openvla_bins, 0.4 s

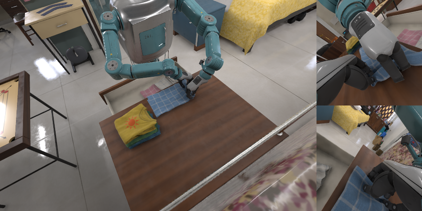R 169 -124 925, 11 58 81, 95 -29 8, 10, tips 16 38 122, 21 61 124, 4 65 124. L 203 -63 875, 10 59 80, 85 -47 23, 0, tips 18 -45 121, 22 -58 125, 4 -58 124. Base. Camera 1430, -12 -58 -81

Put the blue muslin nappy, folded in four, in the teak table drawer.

127 128 128 128 128 128 40 127 128 129 128 128 128 128 128 129 128 128 128 128 128 128 0 128 128 128 128 128 128 128 128 128 128 128 128
